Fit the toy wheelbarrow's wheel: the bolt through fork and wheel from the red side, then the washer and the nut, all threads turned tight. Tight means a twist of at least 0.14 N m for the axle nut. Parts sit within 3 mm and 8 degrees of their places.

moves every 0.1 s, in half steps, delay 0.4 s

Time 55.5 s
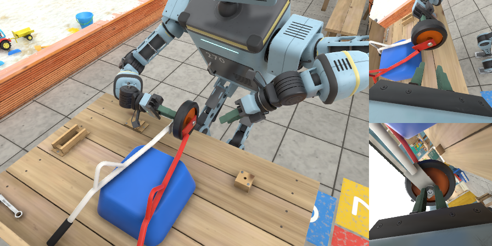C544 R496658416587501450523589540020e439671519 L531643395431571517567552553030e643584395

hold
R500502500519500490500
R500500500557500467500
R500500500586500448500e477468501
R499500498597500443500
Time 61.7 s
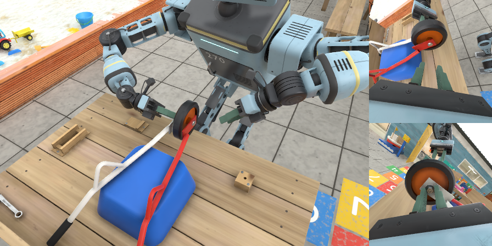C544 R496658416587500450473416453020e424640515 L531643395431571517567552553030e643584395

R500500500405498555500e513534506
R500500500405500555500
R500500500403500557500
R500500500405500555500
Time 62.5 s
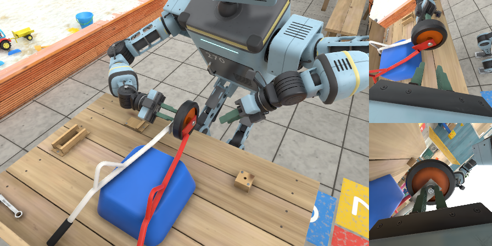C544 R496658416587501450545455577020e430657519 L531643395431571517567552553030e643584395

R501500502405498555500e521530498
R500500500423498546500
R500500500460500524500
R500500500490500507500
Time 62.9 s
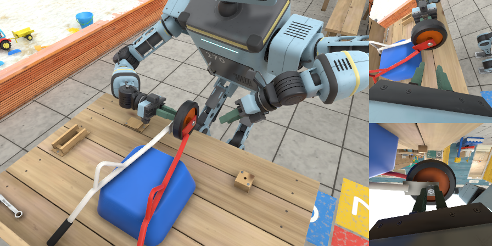C544 R496658416586500450547536581020e434665519 L532643395431571517567552553030e643583395

hold
R500500500500500500500
hold
hold
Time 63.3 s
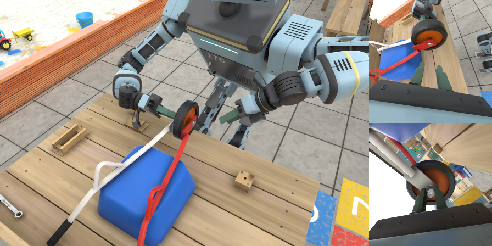C544 R496658416587501450527583548020e438670519 L531643395431571517567552554030e643584395

R500500500500500500487
hold
hold
hold
R500500500518500488500
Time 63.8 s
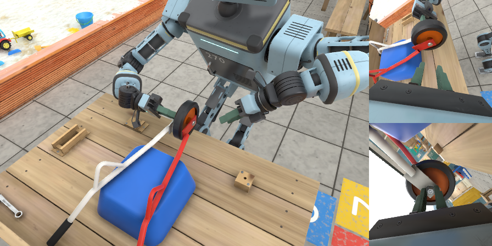C544 R496658416587501450527584548020e438670519 L531643395431571517567552553030e643584395

R502500499556500468500
R500500500583500452500
R499500498594502446500e474464500
R499500498595502445500
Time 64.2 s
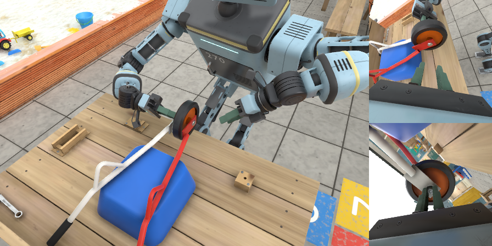C544 R496658416587501450527584548012e438670519 L531643395431571517567552554030e643584395

R499500498595502445500
R499498498595502445500
R499498498595502445500e479460497
R499500498594502446500
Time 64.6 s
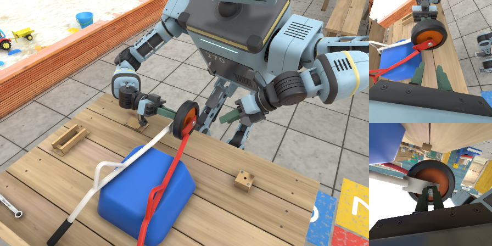C544 R496658416587500450546536581012e434665519 L532643396431571517567552554030e643584395

R499500498595502445500
R499500498595502445500
R499500498594502446500e484458494
R499500498595502447500
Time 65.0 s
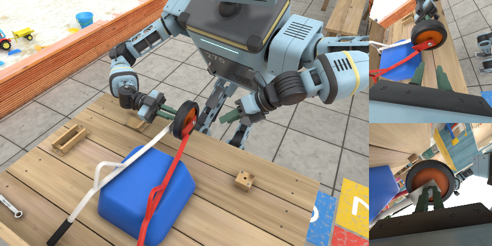C544 R496658416587501451545456578012e430657518 L531643396431571517567552554030e643584395

R498500497595502447500
R498502497595502445500
R498502497595502445500
R499502498596502446500
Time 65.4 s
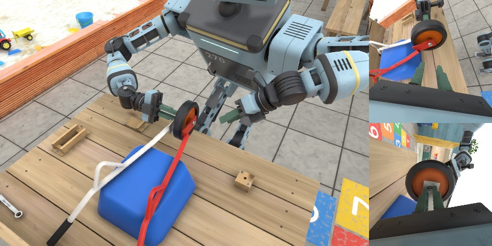C544 R496658416587500450514404524012e426649517 L532643396431571517567552553030e643584395

R499502498595502447500e492456488
R499502498594502446500
R499502498595500445500
R499502498595500445500
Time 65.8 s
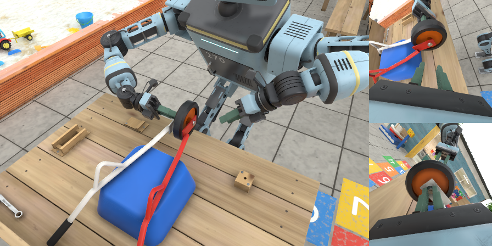C544 R496658416587500450474414455012e424641515 L532643396431571517567552553030e643584395

R499502498596502446500e499456484
R500502500596502446500
R500502500595502445500
R500502500595500445500
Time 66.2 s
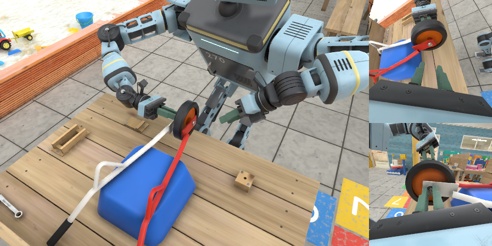C544 R496658416587500450451480415012e423632512 L532643396431571517567552553030e643584395

R500502500594500446500e508458476
R500502500594500446500
R500502500595500445500
R500502500596502446500
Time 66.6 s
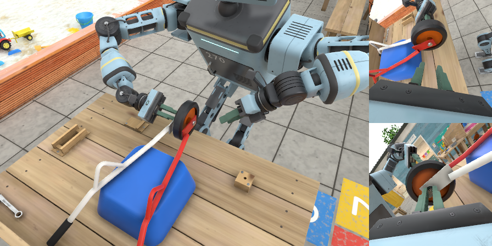C544 R496658416587500450459559430012e423624509 L532643396431571517567552553030e643583395

R500500500595502447500
R500500500577500457500e513468477
R500500500540500476500
hold
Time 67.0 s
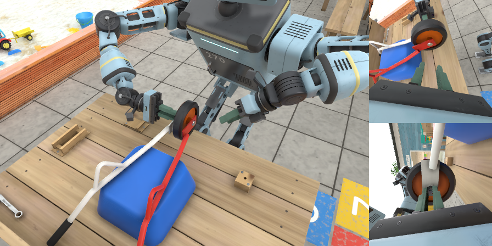C544 R495658416587500450494599490012e425616504 L532643395431571517567552553030e643583395

hold
R502500499498500501510
R502500499500500500508
R500500500
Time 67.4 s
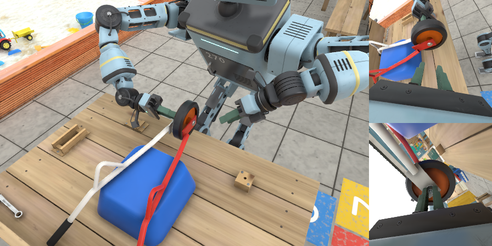C544 R495658416587500450523588541012e427610500 L532643395431571517567552553030e643584395

hold
R500500500495500503500
R500500500464500521500
R500500500426500544500
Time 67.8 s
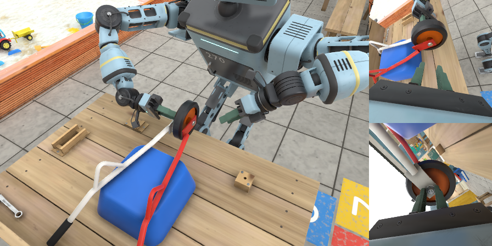C544 R496658416587500450524588541020e427610500 L531643395431571517567552553030e643584395

R500500500408500553500
R500500500403498557500e490534518
R500500500403498557500
R500500500403500557500
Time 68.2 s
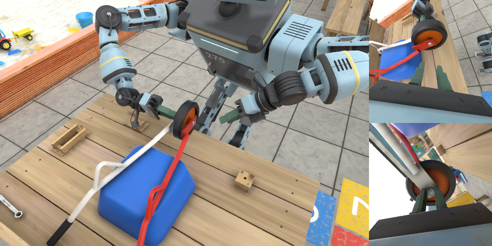C544 R496658416587500450518593531020e426611501 L532643395431571517567552554030e643584395

R500502500405500555500
R498500501403500557500e494534520
R500500500403500557500
R500500500405500555500
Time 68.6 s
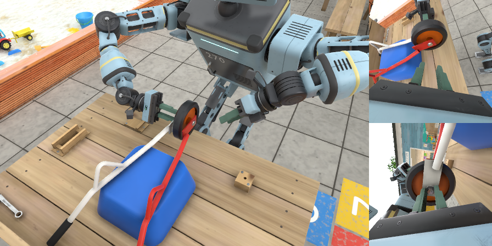C544 R496658416587501450478590462020e424619506 L532643395431571517567552554030e643584395

R500500500405498555500
R500500500405500555500
R500500500405500555500e503536512
R500500500403500557500
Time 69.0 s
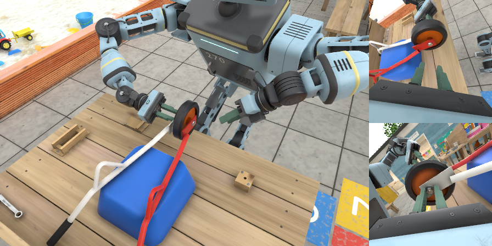C544 R496658416587501450452527417020e423627510 L531643395431571517567552554030e643584395

R500500500403500557500
R500502500405500555500
R500500500405500555500
R500500500405498555500e508532509
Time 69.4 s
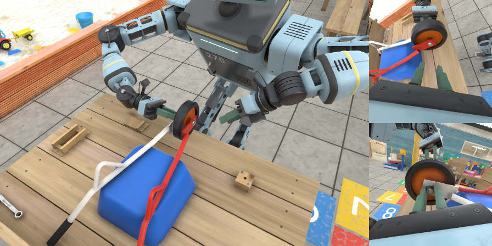C544 R496658416587501450458447426020e423636513 L531643395431571517567552553030e643584395

R500500500405498555500
R500500500405500555500
R500500500403500557500
R501498502405500555500
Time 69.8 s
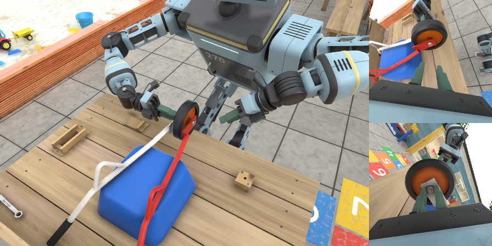C544 R496658416586500450492401485020e425645516 L531643395431571517567552553030e643584395

R500500500405500555500e515534505
R500500500403500557500
R500500500405498555500
R503500501405498555500
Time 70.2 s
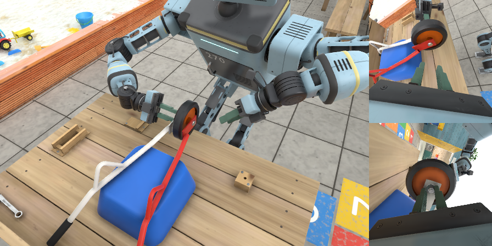C544 R496658416587501450531421553020e428653518 L531643396431571517567552553030e643584395

R500500500405500555500e521532503
R500500500405500555500
R500500500405500555500
R500502500408500553500
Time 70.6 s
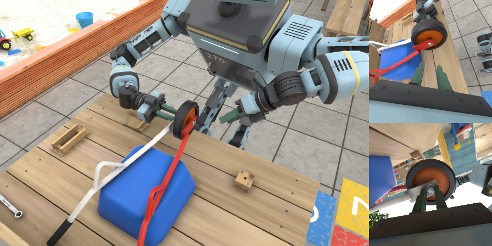C544 R496658416587501450550493586020e432661519 L531643395431571517567552554030e643584395

R500500500441500534500
R502500499478500514500
hold
R500500500500500500500
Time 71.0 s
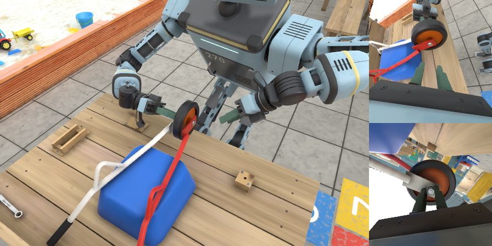C544 R496658416587500450536570562020e437668519 L531643395431571517567552553030e643584395

hold
hold
R500500500500500500487
hold
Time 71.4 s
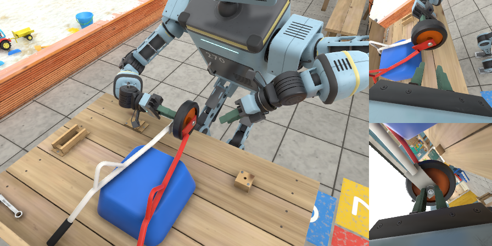C544 R496658416586501450523588541020e439671519 L531643395431571517567552553030e643584395

hold
hold
R500500500505500497500
R500500500536500479500e486482500
R500500500572500457500
